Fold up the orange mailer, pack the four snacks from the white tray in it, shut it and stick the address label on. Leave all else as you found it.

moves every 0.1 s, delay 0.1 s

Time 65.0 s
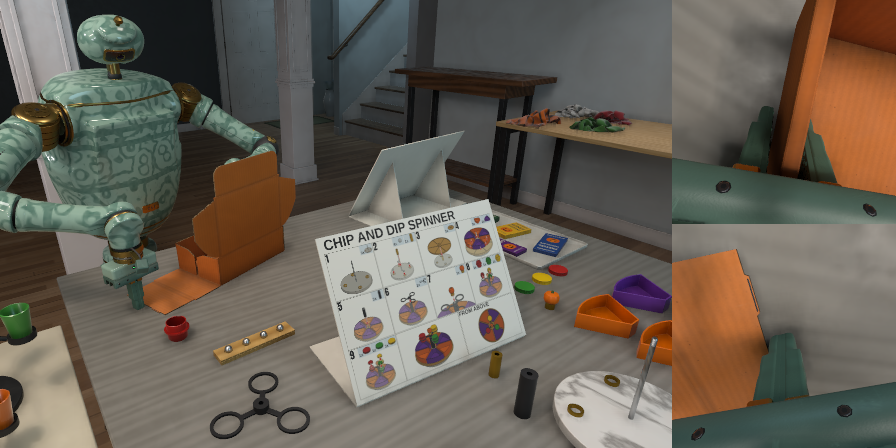C523 R381655487500600500443500418000e312582476 L442653574530593478443499418021e436601658

R505502505
R505502505
R504502504
hold
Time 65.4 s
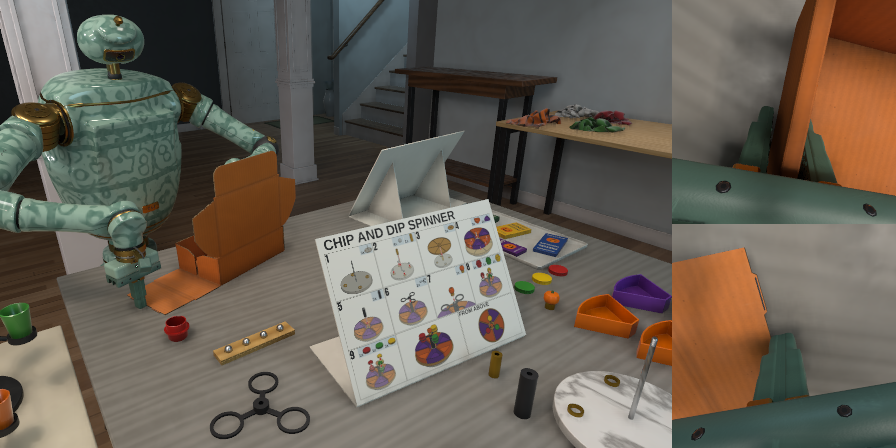C523 R382655488499600499443499418000e314583476 L442653574530593478442499418021e436601658

hold
R503496503
R504489504
R505483506
R507480508502500499500
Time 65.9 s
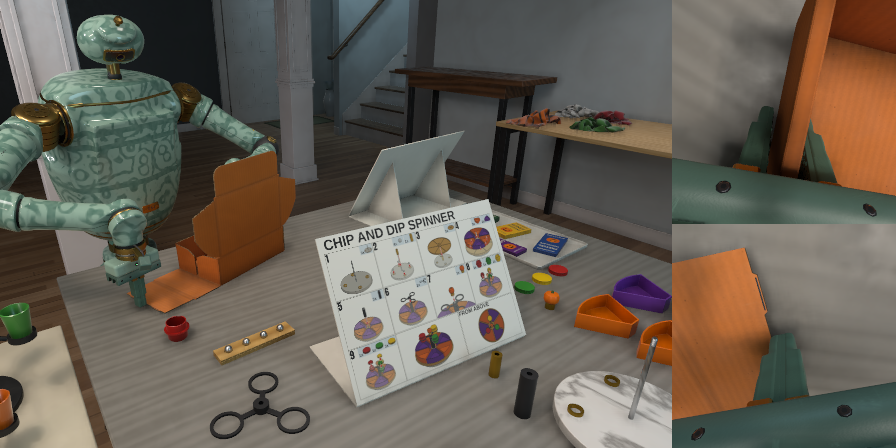C523 R383652489499600499443499418000e314581476 L442653574530593478443499418021e436601658

R509478512503500498500
R512477517505500496500
R518478527511500493500
R524484535516500490500
